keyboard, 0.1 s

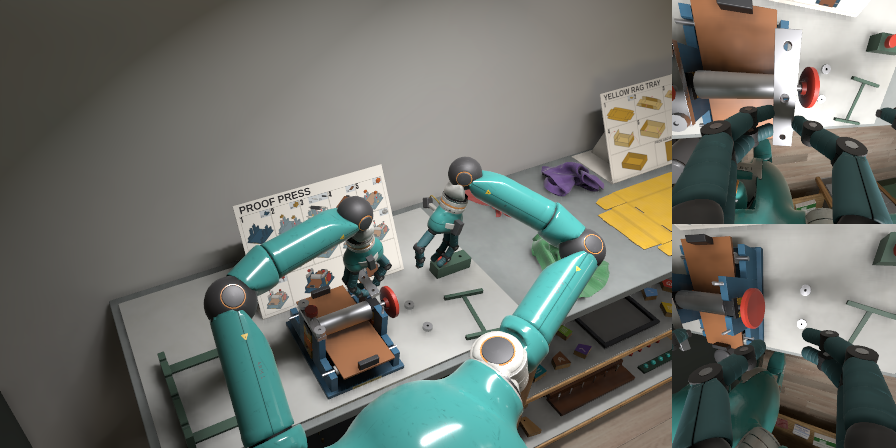R 217 964 1063, -25 96 -14, 80 29 52, 40, tips 0 -29 145, 12 28 147, -12 27 147. L 72 961 978, 16 98 15, 87 -21 44, 16, tips 0 16 144, 12 -17 145, -12 -17 145. Base. Camera 1177, 0 63 78, 100 0 0

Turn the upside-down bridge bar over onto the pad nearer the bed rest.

R> a13 r9 s3 k3 j5 L> a9 r8 s2 i3 l5 x15
